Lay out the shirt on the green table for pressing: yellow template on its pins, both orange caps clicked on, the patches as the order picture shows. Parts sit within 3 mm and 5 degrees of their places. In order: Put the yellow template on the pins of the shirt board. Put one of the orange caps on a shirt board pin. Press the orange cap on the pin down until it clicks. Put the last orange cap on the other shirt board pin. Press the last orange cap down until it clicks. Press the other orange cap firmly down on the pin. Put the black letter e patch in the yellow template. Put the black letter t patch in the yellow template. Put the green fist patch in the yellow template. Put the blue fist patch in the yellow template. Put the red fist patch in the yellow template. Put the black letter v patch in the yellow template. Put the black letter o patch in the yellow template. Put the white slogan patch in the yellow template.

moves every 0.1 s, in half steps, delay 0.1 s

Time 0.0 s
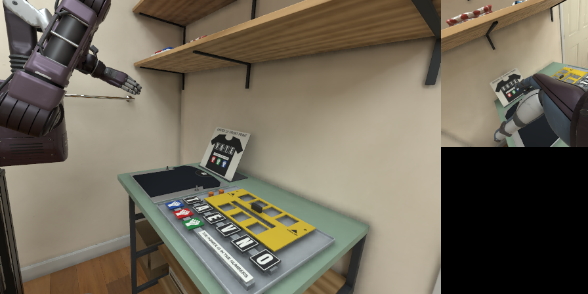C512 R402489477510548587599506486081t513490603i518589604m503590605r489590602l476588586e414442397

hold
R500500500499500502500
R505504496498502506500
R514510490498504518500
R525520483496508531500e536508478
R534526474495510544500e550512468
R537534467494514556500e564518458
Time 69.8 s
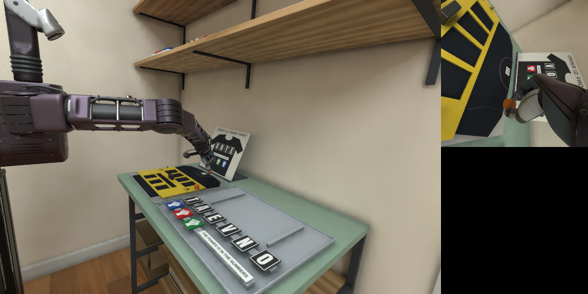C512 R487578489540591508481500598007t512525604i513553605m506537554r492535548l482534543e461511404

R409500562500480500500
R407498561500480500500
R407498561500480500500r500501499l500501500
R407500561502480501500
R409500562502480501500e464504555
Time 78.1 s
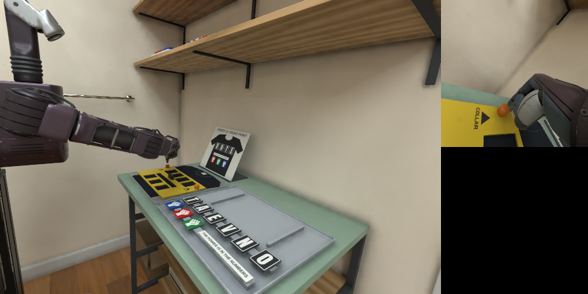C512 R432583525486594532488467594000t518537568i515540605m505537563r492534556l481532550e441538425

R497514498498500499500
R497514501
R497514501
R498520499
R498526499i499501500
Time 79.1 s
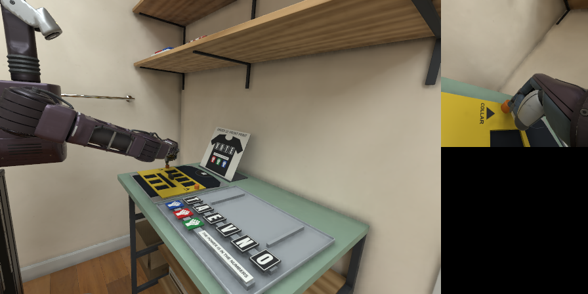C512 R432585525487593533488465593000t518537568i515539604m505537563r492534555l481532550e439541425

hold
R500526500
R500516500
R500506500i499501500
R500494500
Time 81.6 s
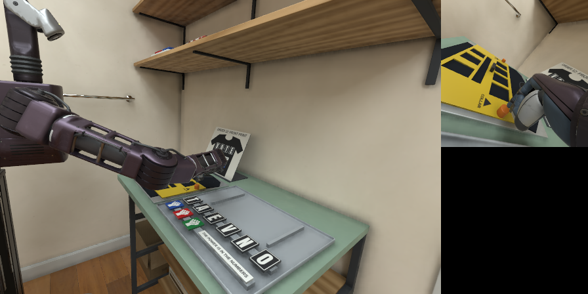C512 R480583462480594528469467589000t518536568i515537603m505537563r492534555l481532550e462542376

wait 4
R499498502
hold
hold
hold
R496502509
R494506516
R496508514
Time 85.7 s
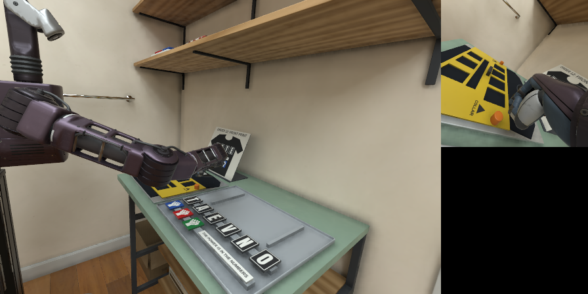C512 R480577464480594528469467589014t515525597i512566608m505537563r492534555l481532550e462540377

Rt498466506
Rt499481498
hold
Ri500501500
Rt500499500
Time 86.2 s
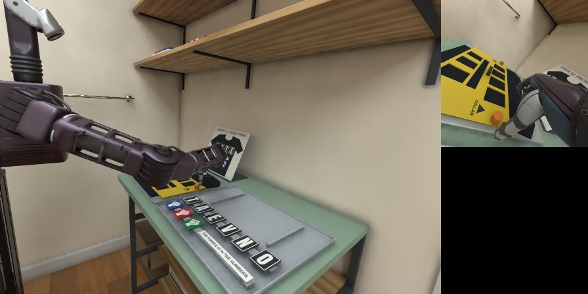C512 R480578464480594528469467589060t513490603i513589604m505537563r492534555l482532550e462540377

hold
Rt500504501i500497501
R502498487500498493500t500516501i500488501
R509498468499494483500t500513501i500489501e507486468
R516498451499494473500t500507501i500491501
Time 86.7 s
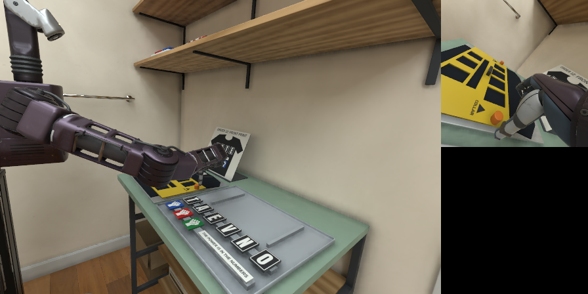C512 R481578462483595528467468589048t513498605i513581605m505537563r492534555l482532550e463539374

R519498443498492467500t500505501i500493501m500500499l500501499
R518500437495492463500t500501500i500498500l500501500
R520500434495494463500t500506500i500495500
R525500423495494463500t500509499i500492500m500500497r500500497l500500498
R530498412493492467500t500512499i500489500l501500498
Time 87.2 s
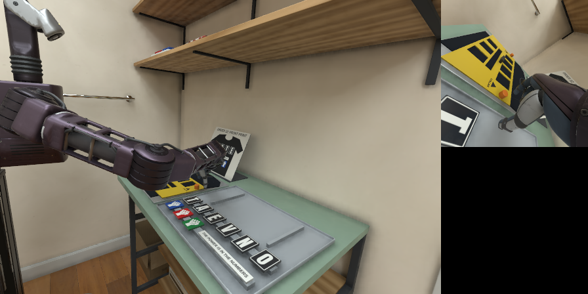C512 R487578447510596525454482587036t513506605i513573606m505537562r492534555l482533550e463535357

R534498405493492474500t500498500i500502500m500500501r500500501l500500501
R536500402493490481500r500500502l500500501e486478438
R538500400494490484500t500492500
R538502400496490488500l500500501
R534510405499490487500
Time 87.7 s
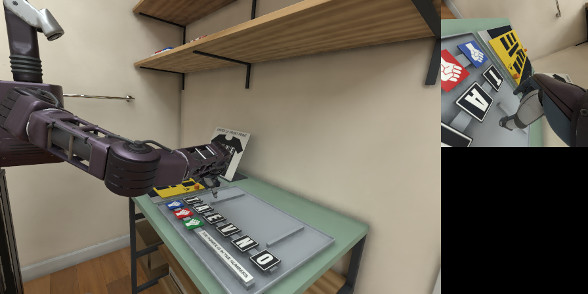C512 R498578422528593523445496584036t513506605i513573606m505537562r492534555l482533549e459531341

R532520416503490485500
R522530442504492486500
R509536472503496492500
R502528494501498496500
hold
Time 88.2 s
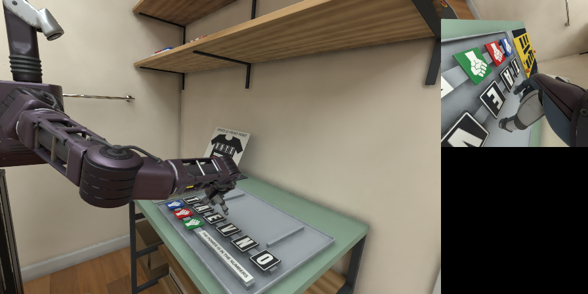C512 R504584406535590527440500580037t513505605i513573606m505537562r492534555l482533550e456533336

hold
hold
R496512502500502500500
R496522502500504500500
R498524503
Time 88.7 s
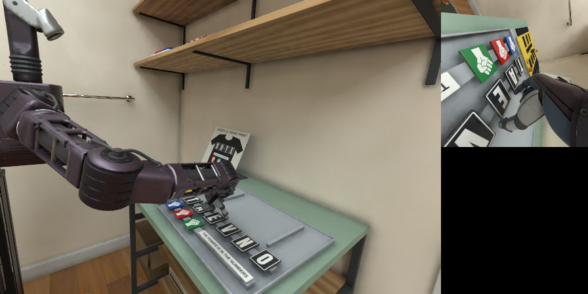C512 R504588407536590526441500581037t513505605i513573606m505537562r492534555l482533550e455534336

R499516502
hold
hold
hold
Rt500505500i500490500
hold
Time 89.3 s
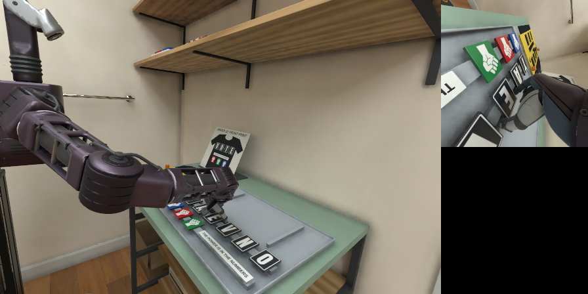C512 R504589407536590526441500581036t513506605i513571606m505537562r492534555l482533550e455535336

Rt500505500
Rt500503500i500500499
Rt500508500i500496499m500500499r500500499l500500499
Rt501513499i501491499m500500497r500500497l501500498
R499488502i501489499
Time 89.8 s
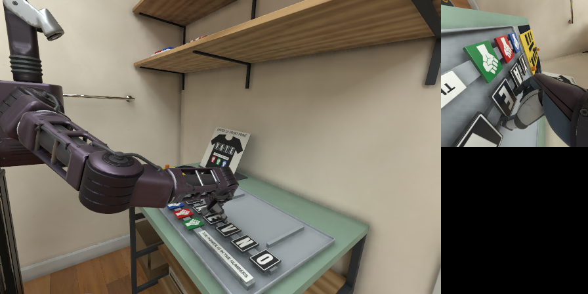C512 R504589407536590526441500581030t513510605i513567605m505537561r492534554l482533550e455535336

R499470502t500513498i501487498m500500497l501500498
R492454516i501486498m500500497r500500498l500500498
R480444542r500500498e511478505
R466450573m500500497r500500498l500500498e517482518
R459470595e520494535
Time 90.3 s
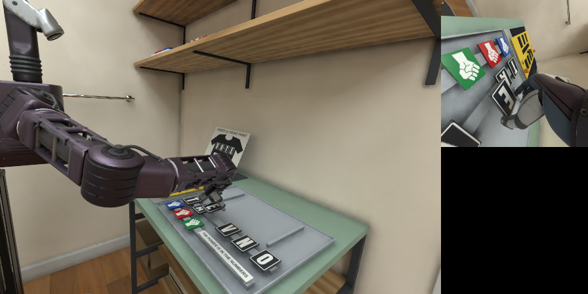C512 R499578417536590526441500581028t512511604i513566605m505537556r492534551l482533546e457531337

R454486606t501512499m500500498r500500498l500501498
R453496608m500500498r500500498
R450498611
R451498609501498498500m500500498r499501498l500501498
R451498609
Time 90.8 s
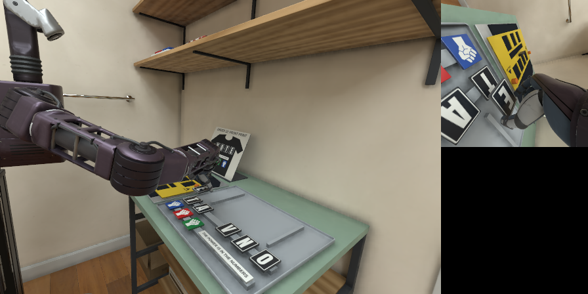C512 R489577442536590526441500580028t513511604i513565605m505537554r492534548l482534544e462534353

R451500607e516502580
R450500608500500500500e512502587
R451502607t501513499m500501499r500501499
R454510602
R458524592
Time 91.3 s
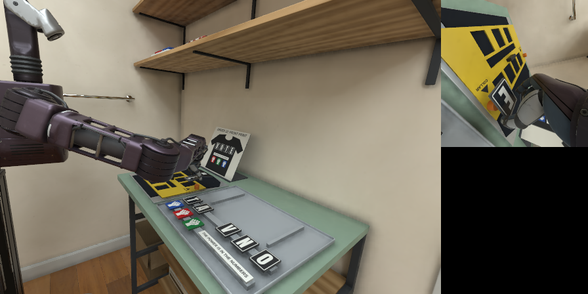C512 R476579469536590526440500580028t513511605i513565605m505538552r491535547l482535543e464536375

R469534568
R481542536
R493534510
R497518501
R498504499
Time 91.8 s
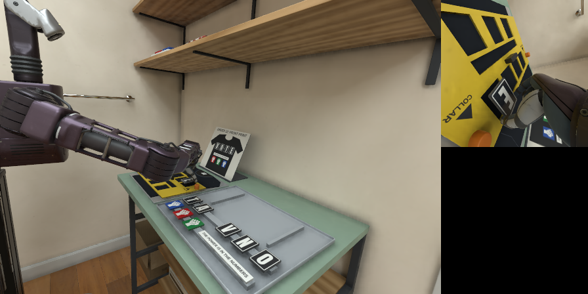C512 R472587478536590527440500580028t513511605i513565605m505538552r491536547l482535543e461541385

hold
hold
R497500501495498504500
R499502502493498507500
R499502502
R497504501
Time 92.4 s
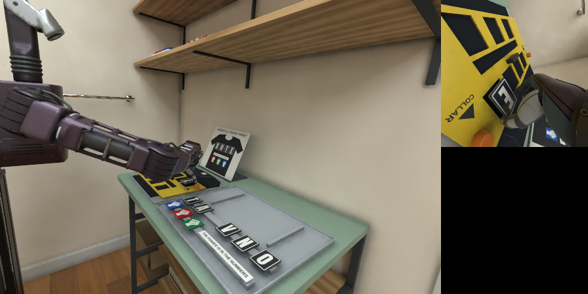C512 R472587478533591524440501580028t513511605i513565605m505538552r491536547l482535543e461540386

R497506501
R497506501500500500500
hold
hold
hold
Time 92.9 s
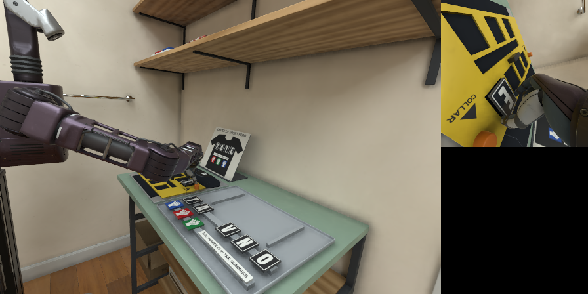C512 R472589478532591524440501580028t513511605i513565605m505538552r491536547l482535543e461541386

Rt500506499i500494499
Rt499500500i500499500
Rt500498500i500502500
Rt500496500i500504500
Rt500494500i500507500m500499502r500500501l500500501
Ri500507500m500499505r500499505l500499503
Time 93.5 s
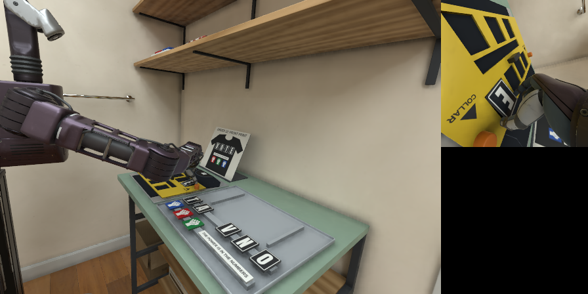C512 R472589478532591524440501580035t512507605i512570605m505538553r491536547l482535543e461541386

Rt500498500i500504500r500499504
Ri500501500m500500505l501498504
R497498501m500500505r500498503l500500503
R497496501m500500505r500498503
R497486501l500500501
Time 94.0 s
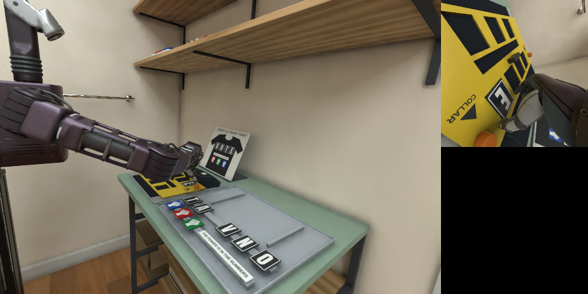C512 R472588478532591524440501580038t512504605i512574605m505537561r492533553l482534548e461541386

R498468499r500500502l500500501
R502456482
R509450451503500499500e518472444
R516458417r500501501l501499501
R523474397503500499500
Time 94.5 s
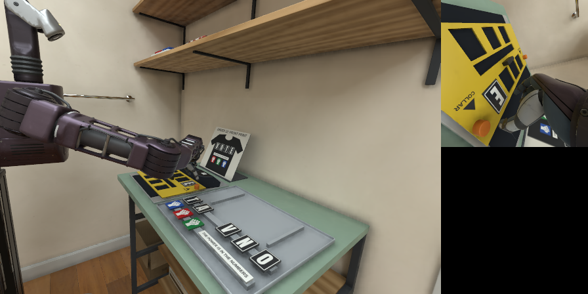C512 R474579469533591525440500580038t512505605i512574605m505537562r492533555l482533549e464536376

R524490388503500499500
R522500387501502498500
R521506392499502497500
R521516399499502497500
R516526422499500497500
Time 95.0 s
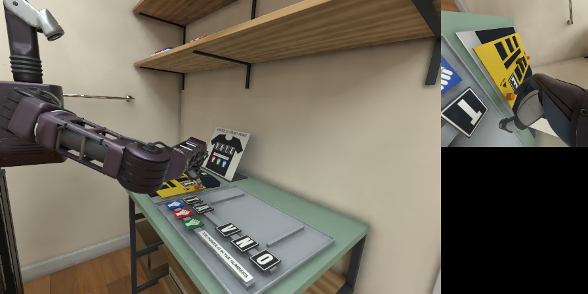C512 R481579441535590526441500580038t512505605i512574605m505537562r492534555l482533550e461534350

R507536457
R502532487500500500500
R500520500
R499506502
hold
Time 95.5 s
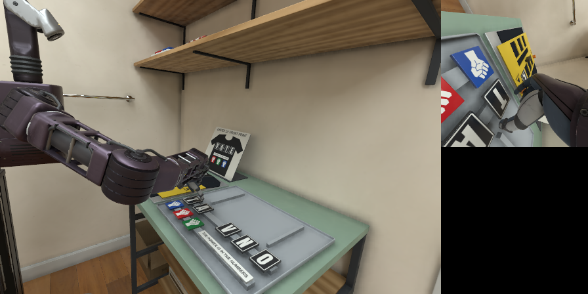C512 R482585436535590526440500580038t512505605i512574605m505537562r492534555l482533550e459536346

hold
R497510501e502496501
R499520502499500497500
R500522500
R497516501
R497508501
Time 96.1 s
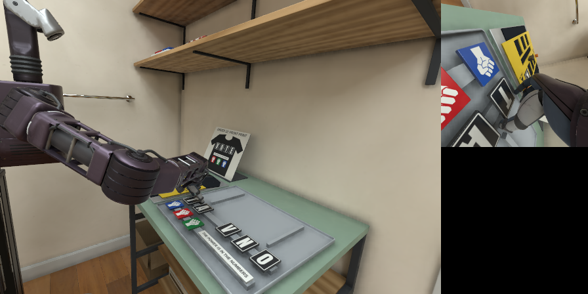C512 R483589435536589526441501580038t512505605i512574605m505537562r492534555l482533550e459537346

hold
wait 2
Rt500510500i500490500
Rt500504500i500496500
Ri500497500
Ri500498500
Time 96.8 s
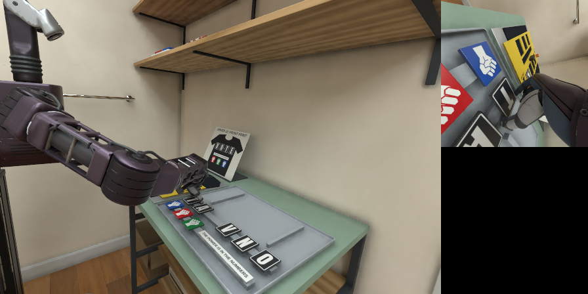C512 R483589436536589526441501580032t512508605i512570605m505537562r492534555l482533550e459537346

Rt501505500i501493500m500500499r500500499l500500499
Rt501510499i501488499m500500497r500500497l500500498
R497490501t501512499i501488499l501500498
R497474501t501514498i501487498m500500497l501500498
R494456513i501487498m500500497r500500498l501500498
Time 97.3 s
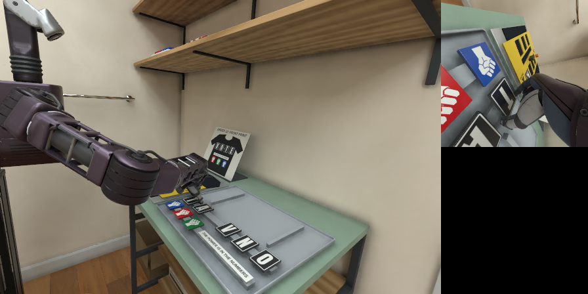C512 R483587436536589526441501580029t513510604i513566605m505537559r492533553l483533548e459536346

R487446534t500513499r500500498
R478450562m500500497r500500498l500500498
R470466585
R464482598m500500498r500500498l500500498
R462494604m500500498r500500498
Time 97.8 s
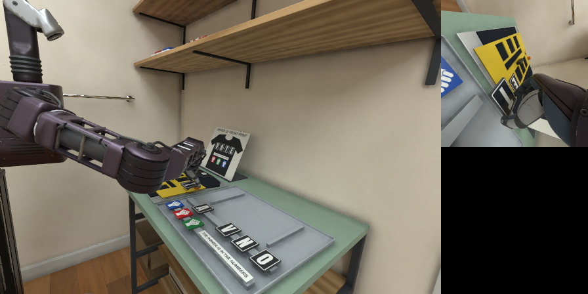C512 R477577452536589526441501580028t512511605i513566605m505537555r492533550l482533545e463535358

R461498606
R462498604e504504596
R463500603m500501498r500501499l500501499e498500597
R463504603
R463512595
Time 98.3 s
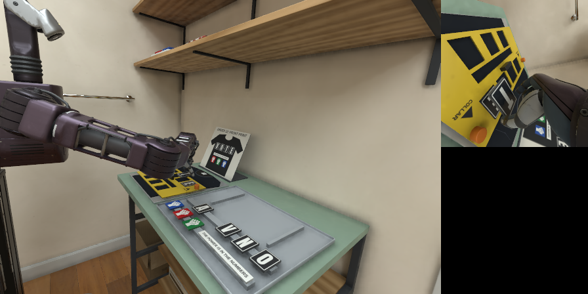C512 R468578478536590526440501580028t512511605i513566605m505538553r492534548l482534544e463536384

R466526583502498501500
R477536557r499501499l500501499
R488540528
R496532507501500498500
R497516501
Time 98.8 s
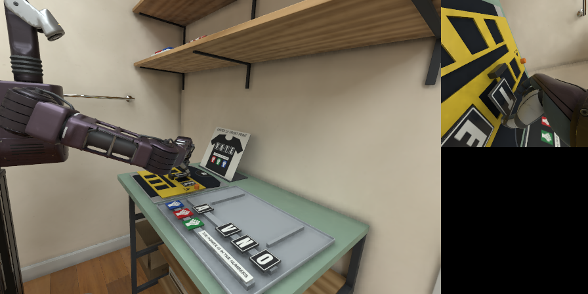C512 R463586491536590527440500580028t512511605i513566605m505538552r491535547l482535543e458541396

Rr500501500
hold
hold
R500500500496500502500
R499502502493498507500
R498504503
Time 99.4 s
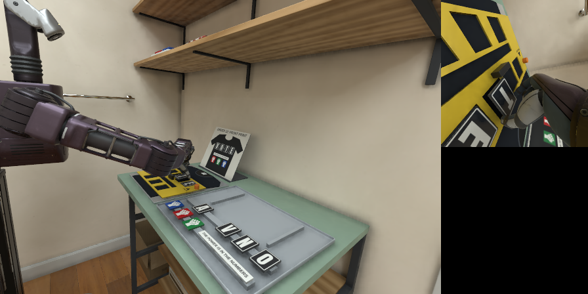C512 R463587491534591525439501580028t512511605i513566605m505538552r491536547l482535543e458541397

R498506503
R497508501
R498506499
hold
R497500501
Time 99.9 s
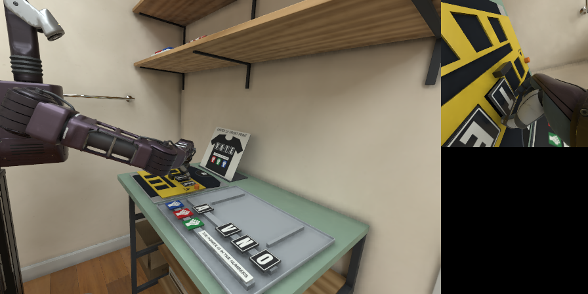C512 R463589491532591524439501579028t512511605i513566605m505538552r491536547l482535543e457542398

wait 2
Rt501506499i501494499
Rt500501500i500500501
Rt500498500i500502500
Rt500496500i500504500
Rt500495500i500505499m500499502r500500501l500500501
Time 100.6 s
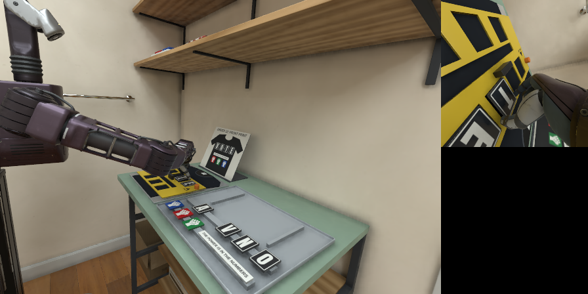C512 R463589491532591524439501579031t512509605i513568606m505538552r491536547l482535543e457542398

Ri500505500m500499505r500499504l500499504
Rt500498500i500503500r500499503
Rm500500505r500499505
R497496501t500501500i500499500m500500505r500499504l501499503
Rm500500505r500499504
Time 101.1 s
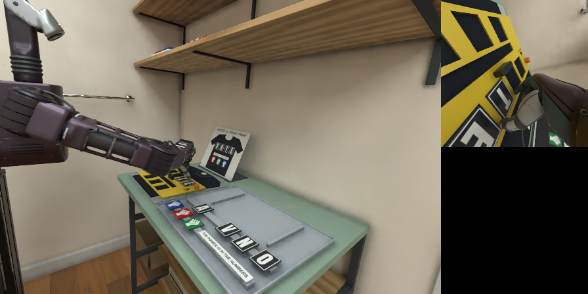C512 R463589491532591524439501579037t512505605i513573605m505537558r492534552l482534546e457542398

R498486499r500500502l501499502
R498472499r500500502l500500501
R503458485r500500501l500500501
R509450458503498502500l500500501
R517456427508498503500e528484418
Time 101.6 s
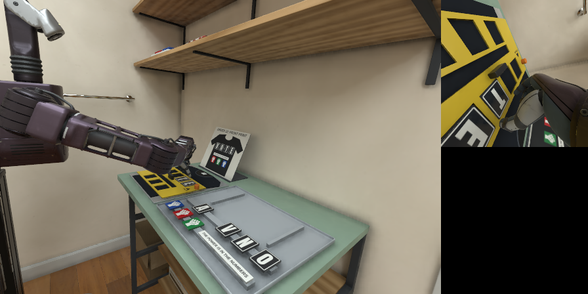C512 R463582489532591525439500579036t512506605i513572605m505537562r492534555l482533549e460538393

R521472406509496504500e524490398
R524488396
R526498392503498502500
R526500392
R525500394498502499500
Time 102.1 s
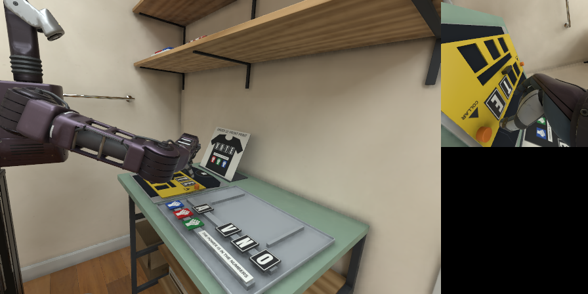C512 R470577464530590530437495578036t512506605i513572605m505537562r492534555l482533550e464537367

R525500394495504497500
R524500396492504497500
R524500396491504496500
R525500394489504498500
R524498396489504498500
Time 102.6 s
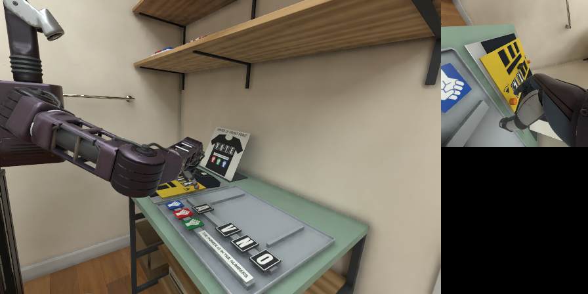C512 R477577437533591525440500580036t512506605i513572605m505537562r492534555l482533550e460533344

R525500394491504499500e472468426
R525500394
R528502393
R524508398501500503500
R523516407505498503500
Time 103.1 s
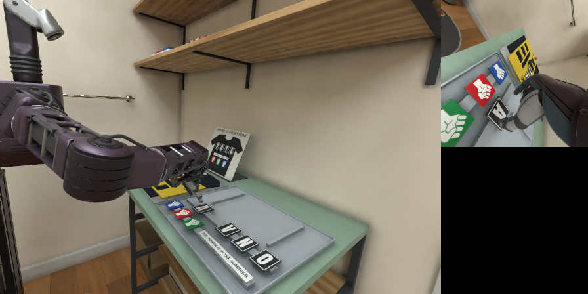C512 R485578409534592521442504581036t512506605i513572605m505537562r492534555l482533550e451526326

R518526430505498503500
R509534465
R502532489
hold
R499504502
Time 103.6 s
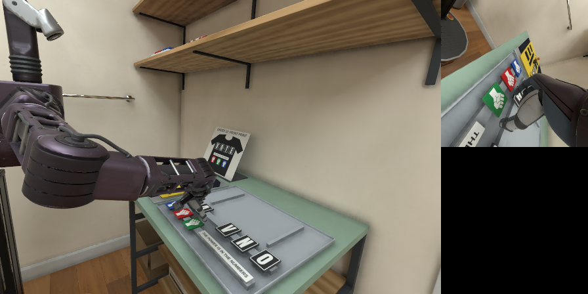C512 R488585397532592523441500581036t512506605i513572605m505537562r492534555l482533550e448526322

R498500503500500500500
hold
R499502502
R499512502
R499522502
R499522502
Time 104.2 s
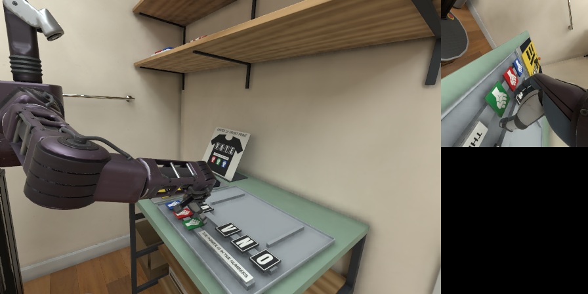C512 R488587397532592523441500581036t512506605i513572605m505537562r492534555l482533550e448527323

R499516502
hold
hold
hold
Rt500511500i500489500
Rt500504500i500496500
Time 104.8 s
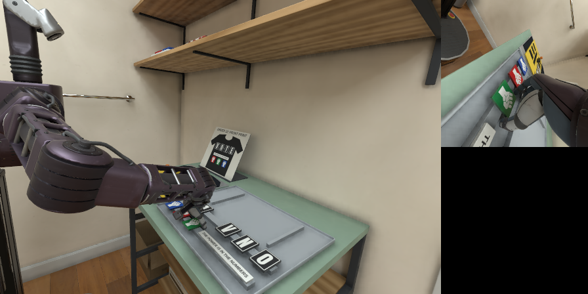C512 R488589398532592523441500581036t512506605i513572605m505537562r492534555l482533550e448528323

Ri500497500
Rt501500500i500498500
Rt501506499i501492499m500500499r500500499l500500499
Rt501511499i501488499m500500497r500500497l501500498
R499490502t500512498i501488498
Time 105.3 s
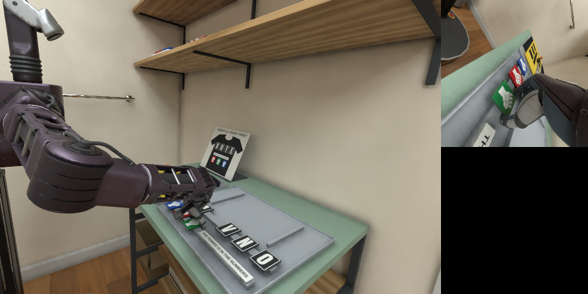C512 R488589398532592523441500581028t513511604i513566605m505537562r492534555l482533549e448528323

R499472502t500513498i501487498m500500497l501501498
R491456513t500513498m500500497r500500498l501500498
R476446537r500500498l500500498
R459452562m500500497r500500498l500500498
R445466583502498501500e521500526
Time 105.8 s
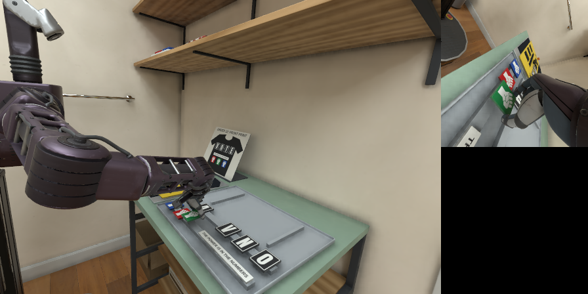C512 R485580402532592523441500581025t512513604i513564605m505537557r492533551l483533546e449526323

R440484594m500500498r500500498l500500498
R436494599m500500498r500500498l500501498
R438500598500500500500
R435498598
R437498595t501511499m500501498r500501499l500501499
